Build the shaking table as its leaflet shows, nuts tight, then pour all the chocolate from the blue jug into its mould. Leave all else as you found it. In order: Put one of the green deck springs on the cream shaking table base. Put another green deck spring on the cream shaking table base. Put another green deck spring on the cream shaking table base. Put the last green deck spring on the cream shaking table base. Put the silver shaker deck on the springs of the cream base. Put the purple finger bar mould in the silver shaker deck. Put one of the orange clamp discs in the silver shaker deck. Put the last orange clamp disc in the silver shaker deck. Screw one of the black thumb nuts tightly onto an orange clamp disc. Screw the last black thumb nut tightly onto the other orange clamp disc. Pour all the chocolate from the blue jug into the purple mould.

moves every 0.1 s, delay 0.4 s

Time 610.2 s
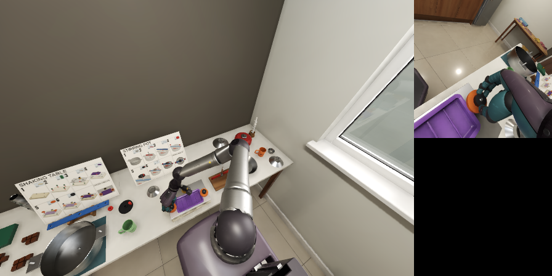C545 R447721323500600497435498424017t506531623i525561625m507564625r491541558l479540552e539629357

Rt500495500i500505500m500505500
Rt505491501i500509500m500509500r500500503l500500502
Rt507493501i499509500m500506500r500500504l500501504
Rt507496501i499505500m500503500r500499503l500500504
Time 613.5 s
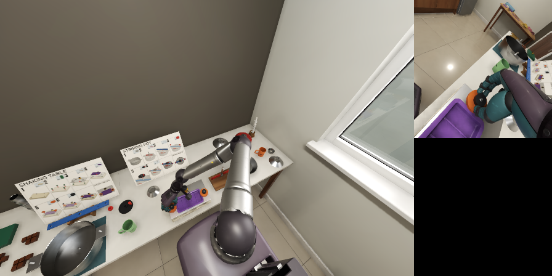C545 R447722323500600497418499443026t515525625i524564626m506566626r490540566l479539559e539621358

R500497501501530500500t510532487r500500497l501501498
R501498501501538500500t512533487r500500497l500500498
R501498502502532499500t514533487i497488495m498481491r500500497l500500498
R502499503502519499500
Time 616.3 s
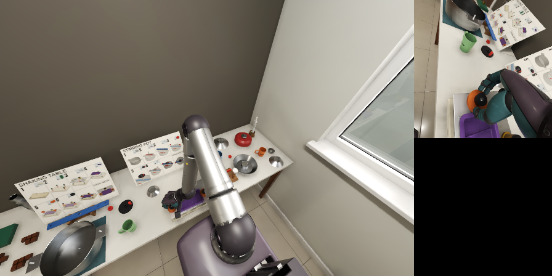C545 R447721323498600498401499512037t515521624i524573626m506573625r490541565l478539559e492587349

R500497505501453501500
R500497501499446501500
R500498499499441500500
R500499499499438500500
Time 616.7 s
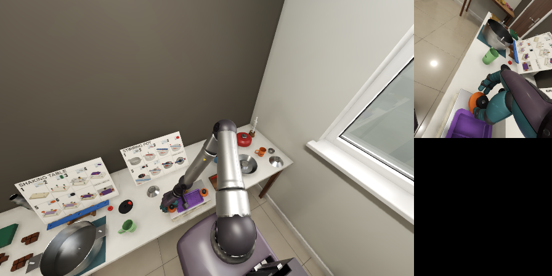C545 R446722323500600498410499457036t515521624i524573626m506573625r490540566l478539559e530611359

R499500498499437500500e441512503
R499499498499437500500
R500499498500437499500
R500499498500442499500
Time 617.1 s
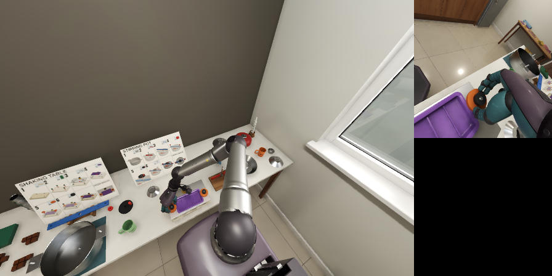C545 R447722324501600498454499411036t515521624i524573626m506573625r490540566l478539559e530628359

R500499499501460499500
R500499499501479499500
hold
hold
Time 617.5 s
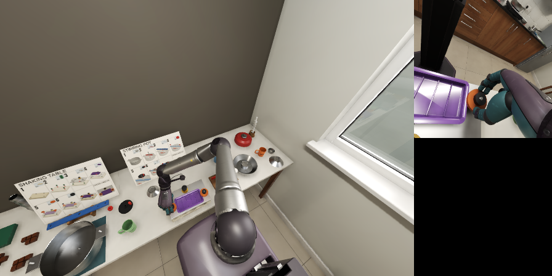C545 R447721323502600498527498404036t515521624i524573626m506573625r490540566l478539559e509628359

R501500500500500500500
hold
hold
R501499499500501500500t500505500i500495500m500495500
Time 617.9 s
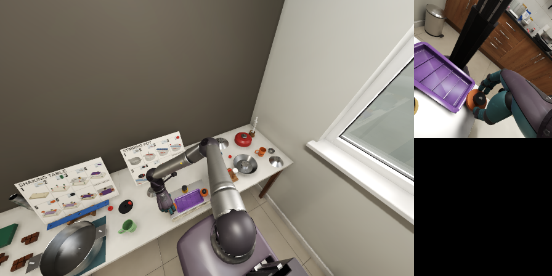C545 R446721323503600499551498414036t515521624i524573626m506573625r490540566l478539559e503627358

hold
R502499499500502500500i500494500m500495500
R502500499500504500500t500504500i500494500m500495500
R501500500500507500500t500504500i500494500m500495500
R501500500500511500500t500501500i500499500m500495500
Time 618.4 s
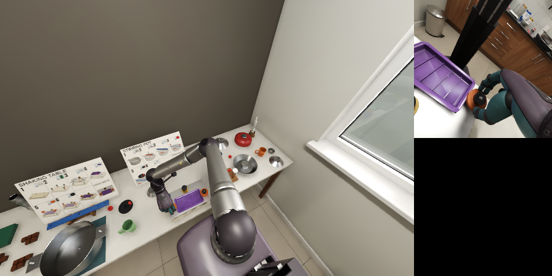C545 R446721324503600499551498414035t515522624i524572626m506572625r490540566l478539559e503627358

R501500500500523500500t500499500m500498500
R501500500501537500500t501512497i499491498m500495498r500500499l501500499
R502499500500546500500t503526491i498485495m499489495r500500497l501500497
R502499500500549501500t505535486i497481493m499485492
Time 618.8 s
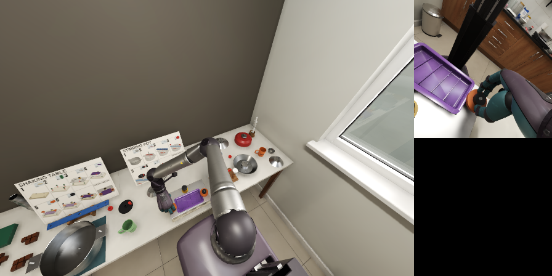C545 R447721323503600499546498411023t515527625i524566626m506565625r490540566l478539559e505627358

R501499500500550501500m499484492r500500497
R500498500500548501500t512533487m500483492r500500497l501500498
R500498500500534501500t516533487l501501498
R499498500500518501500m499482492r500500497l500501498
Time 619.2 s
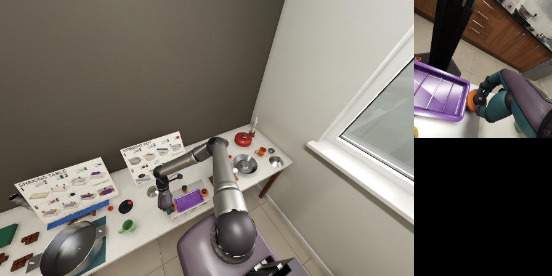C545 R447721323503600499512498401021t512528624i524564626m506564625r490540565l479539558e514627359

Rt518532487r500501497l500500498
Rt519532486l500500498
Rt520532486r500501497l500501498
Rt515525492i497488496m500485494r500500499l500501499
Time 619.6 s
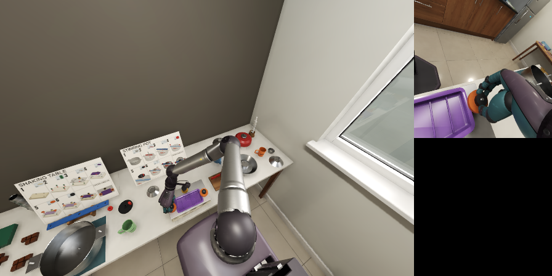C545 R447721323502600497459498409018t505530623i525561625m507565625r490540561l479540555e529625359

Rt505508498i499496499m500495498l500500501
Rt499499500i500501500m500501500r500500502
Rt499497500i499503500m500503500
Rt500495500i500505500m500505500r500500501
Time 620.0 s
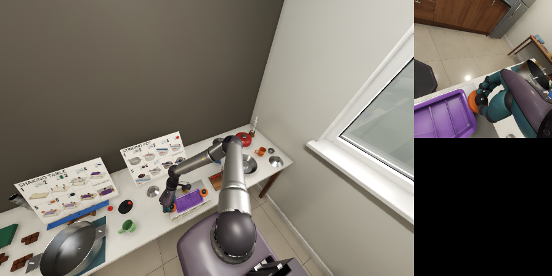C545 R447721323501600497455498411018t506530623i526561625m506565625r490541558l478541552e530625359

Rt505491501i499509500m500508500r500500502l501499502
Rt507493501i498510500m500505500r500498503l501499504
Rt507496501i498506500m501502500r500498503l500499504
Rt505500501r500500502l500500504
Rr500500502l500500502
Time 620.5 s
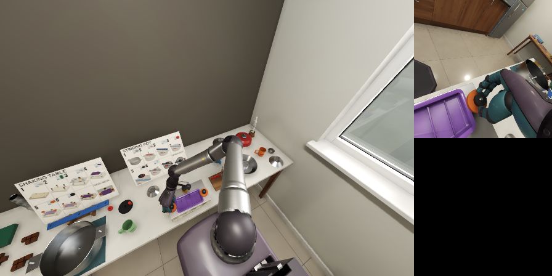C545 R446721324501600497454498411024t505527623i526565625m506568625r490541559l478540554e530625359

Ri500499500
Rt501500500r500500502l500500501
hold
hold
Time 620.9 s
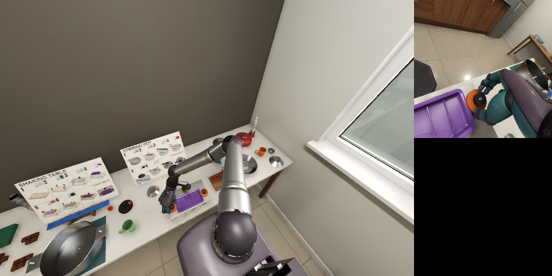C545 R446721324501600497454498411037t513521624i524573625m506573626r490539563l479539558e530625359

R501499499500501500500t501506500i500495500m500495500r500501501
hold
R501500499500503500500t500506500i500495500m500494500
R501500499500504500500i500495500m500494500
R501500499500506500500t500500499i500495500m500494500
R501499499500511500500i500495500m500494500
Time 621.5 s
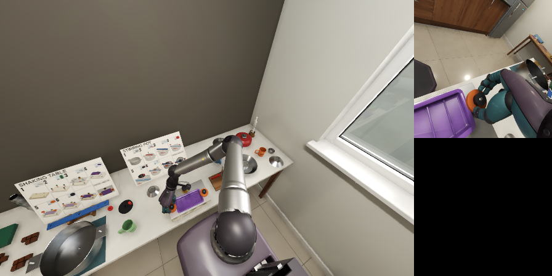C545 R447721324501600497454498411031t515524625i524570625m506570626r490540565l478539560e531625359

R501500499500524500500t501508498i499498499m500497498
R501500499500537500500t503522495i498493498m499492496r500500498l501500498
R501500500500545500500t505534488i498488495m499487493r500500497
R501500498500547500500t506534487i498486495m499484493l501500497
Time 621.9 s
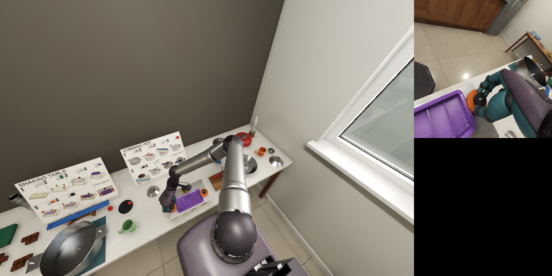C545 R447721323501600497449498414024t514525625i524565626m507564626r490540566l478539560e531624359

R500499497500547500500t509533487i498486495m499482492r500500497
R499498498500546501500t512532487m499480491r500500497l501500497e410426484
R500498501501536501500t517532487i497490496
Rt520533487r500500497l500500498
